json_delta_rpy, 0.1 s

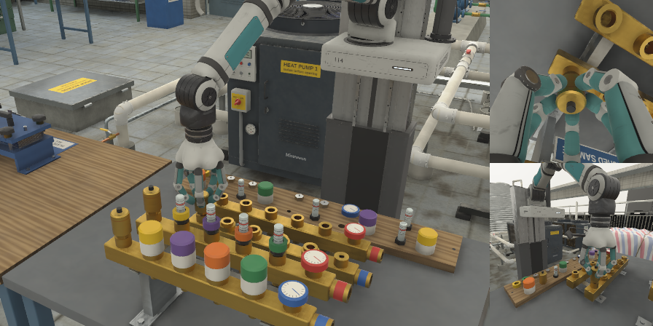R 727 -167 134, 0 0 -100, 43 90 0, 29, tips 0 -22 146, 20 -7 146, 14 17 146, -12 19 146, -22 -6 146. Base. Camera 1520 390 712, -78 -43 -45, -49 87 0

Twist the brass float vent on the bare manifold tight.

{"arm": {"position": {"x": 0.4, "y": 0.0, "z": 0.4}, "rotation": {"roll": 0.2, "pitch": -0.1, "yaw": -11.3}, "grip": 0.09}}
